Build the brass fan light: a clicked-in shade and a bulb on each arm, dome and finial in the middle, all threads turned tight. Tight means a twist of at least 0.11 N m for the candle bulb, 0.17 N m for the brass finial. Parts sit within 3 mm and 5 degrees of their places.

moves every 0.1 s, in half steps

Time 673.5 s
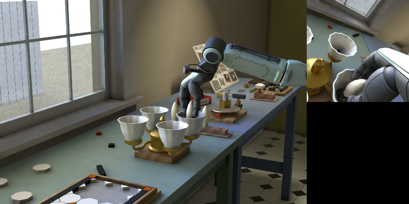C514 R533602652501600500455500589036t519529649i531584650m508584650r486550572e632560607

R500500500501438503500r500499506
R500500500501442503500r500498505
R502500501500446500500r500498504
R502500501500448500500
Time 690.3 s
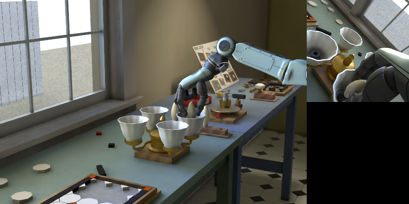C514 R533603652500600500402500521024t519534648i531577650m508578650r487550568e633559603

R501500498500554500500r500501499
R501500498501552498500t502516496i498492498m500492497
R501500498501550498500t502518495i498490497m500490496
R501500498501552498500
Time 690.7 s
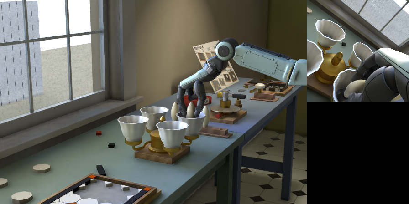C514 R533603652500600500418500557024t520534648i531577650m508578650r487551567e637559603

R501500498501554498500
R501500498501554498500
R501500498501556498500
R501500498500562500500
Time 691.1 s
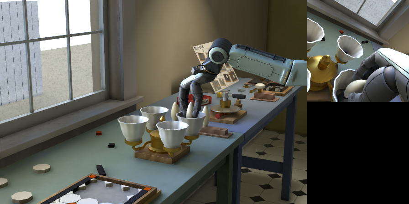C514 R533603652500600500448500586024t520534648i531577650m509578650r487551567e635559607

R498500499498568499500
R498500499499574497500
R498500499499578497500
R499500497500558500500
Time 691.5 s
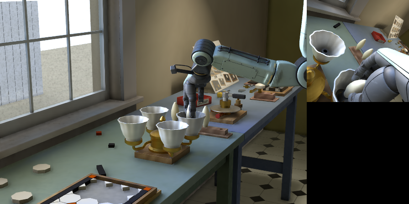C514 R532603652499600500501500600024t520534648i531577650m509578650r487551567e621560610

R501500498500526500500
hold
hold
R501500498499496497500t502512497i499493498m499493498
